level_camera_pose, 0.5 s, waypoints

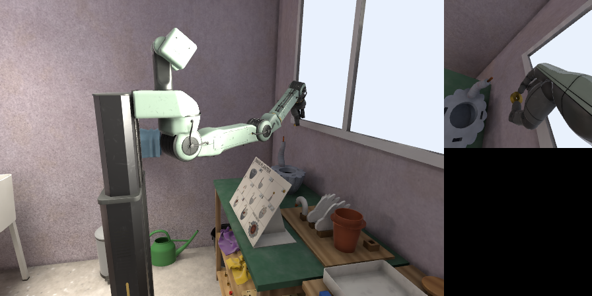R 444 215 1455, 22 97 9, 22 -14 96, 13, tips 22 34 129, 24 77 130, 8 54 76, -13 52 68. Base. Camera 637, 0 24 97, 100 0 0
R611554614522597509522486596013t500500500i500500500m500500500r500500500 B500500500

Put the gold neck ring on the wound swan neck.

R601570635523597502543488589000t501504498i501494497m500499501 B500500499
